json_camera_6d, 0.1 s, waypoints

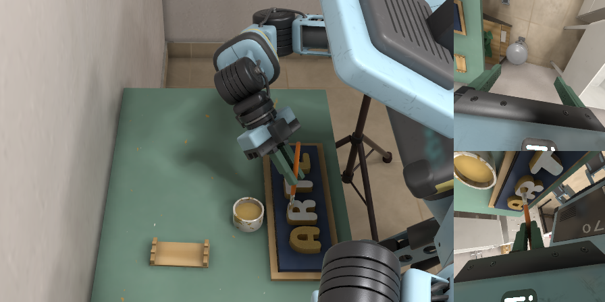R 127 48 1165, 51 84 17, 70 -52 49, 9. L 111 266 691, -2 68 73, 2 73 -68, 110. Base. Camera 1016, 2 -68 -73
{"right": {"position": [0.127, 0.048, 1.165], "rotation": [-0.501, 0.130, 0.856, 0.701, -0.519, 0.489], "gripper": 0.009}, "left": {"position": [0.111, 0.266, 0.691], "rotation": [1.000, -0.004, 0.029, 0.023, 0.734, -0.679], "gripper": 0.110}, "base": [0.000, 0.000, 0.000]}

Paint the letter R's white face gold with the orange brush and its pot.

{"right": {"position": [0.127, 0.049, 1.165], "rotation": [-0.499, 0.126, 0.857, 0.700, -0.525, 0.484], "gripper": 0.000}, "left": {"position": [0.111, 0.266, 0.692], "rotation": [1.000, -0.004, 0.030, 0.023, 0.734, -0.679], "gripper": 0.110}, "base": [0.000, 0.000, 0.000]}
